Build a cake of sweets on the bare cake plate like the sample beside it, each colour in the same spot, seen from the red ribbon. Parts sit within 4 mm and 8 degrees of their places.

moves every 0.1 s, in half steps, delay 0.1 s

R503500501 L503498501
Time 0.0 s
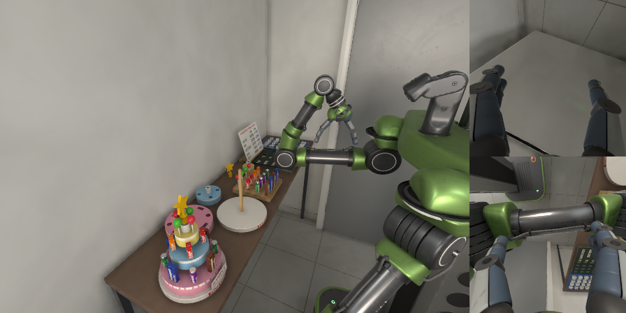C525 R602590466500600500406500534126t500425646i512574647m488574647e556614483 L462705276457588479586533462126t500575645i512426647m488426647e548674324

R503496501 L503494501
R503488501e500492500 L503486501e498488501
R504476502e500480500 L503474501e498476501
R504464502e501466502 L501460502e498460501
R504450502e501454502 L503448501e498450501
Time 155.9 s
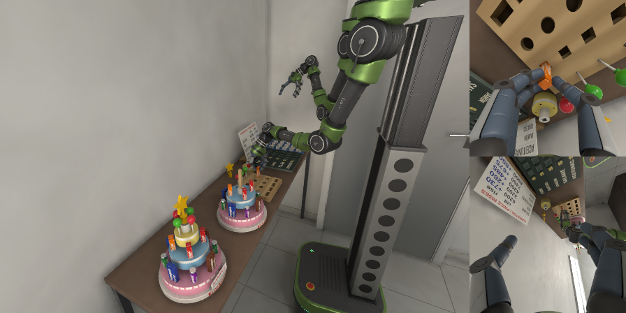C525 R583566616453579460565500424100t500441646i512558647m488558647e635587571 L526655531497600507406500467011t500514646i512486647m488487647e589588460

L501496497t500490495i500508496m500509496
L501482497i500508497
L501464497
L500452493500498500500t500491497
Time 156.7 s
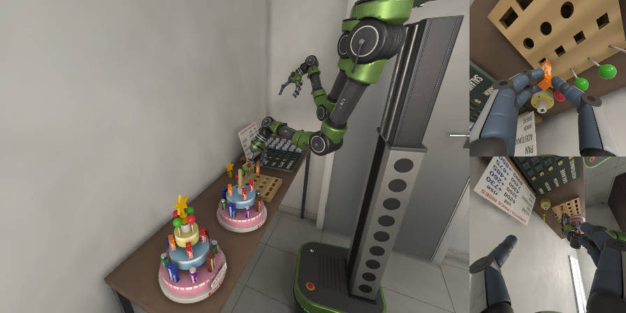C525 R583566616453579460565500424100t500441646i512558647m488558647e635587571 L524645527497600507407500462009t500513645i512486646m488488646e590589458

L452442391500464500500
L445442377500460500500
L443444373500458500500
L442444371500456500500
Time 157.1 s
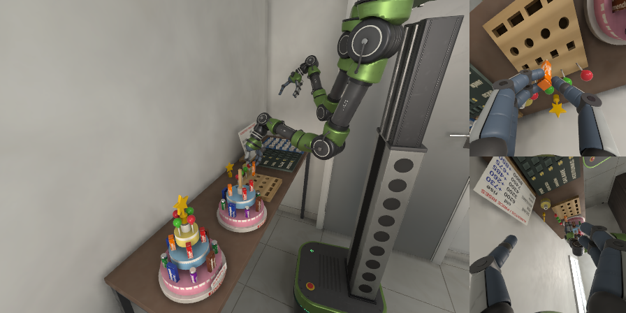C525 R583566616453579460565500424100t500441646i512558647m488558647e635587571 L516636510496600507416500445009t500513645i512486646m488488646e590591451

L442446371499456498500
L441446370499456498500
L441448370499456498500
L441450370498456501500
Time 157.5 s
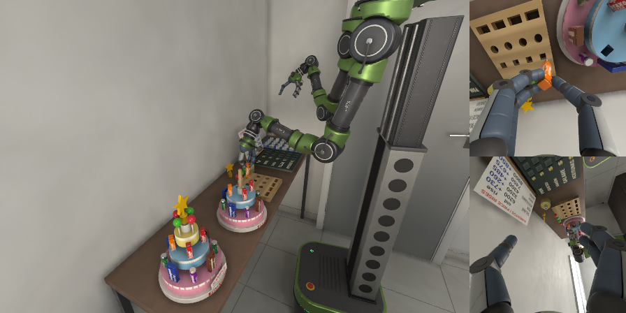C525 R583566616453579460565500424100t500441646i512558647m488558647e635587571 L506627488495600505434501425009t500513645i512486646m488488646e588591447

L443454373498458501500
L450464385498462501500
L459476403498470501500
L472494433500478500500
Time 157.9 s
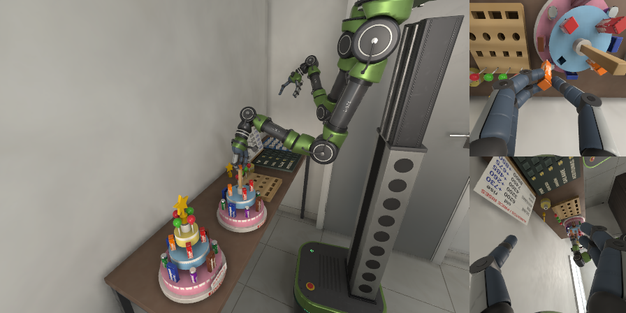C525 R583566616453579460565500424100t500441646i512558647m488558647e635587571 L498622472494600504449501414009t500513645i512486646m488488646e584590445

L483506459
L492510479
L498508489498498501500
hold
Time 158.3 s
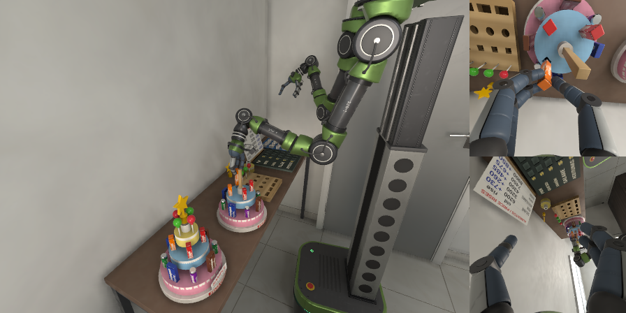C525 R583566616453579460565500424100t500441646i512558647m488558647e635587571 L496623467494600504453501412009t500513645i512486646m488488646e583590444

hold
L502500499
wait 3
L502500499502502499500
L502502499502506499500
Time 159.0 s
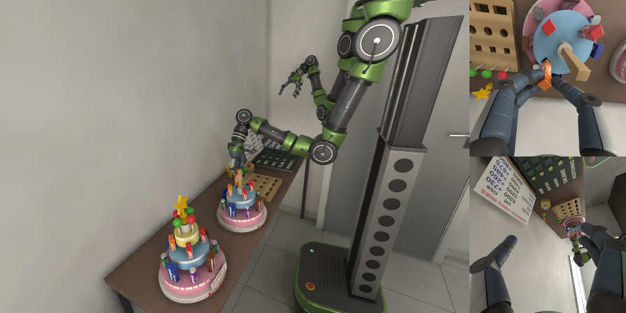C525 R583566616453579460565500424100t500441646i512558647m488558647e635587571 L496624467494600503453500411009t500513645i512486646m488488646e583590444

L501504497503508498500
L502506496503508498500
L502508496
L503512498502506499500
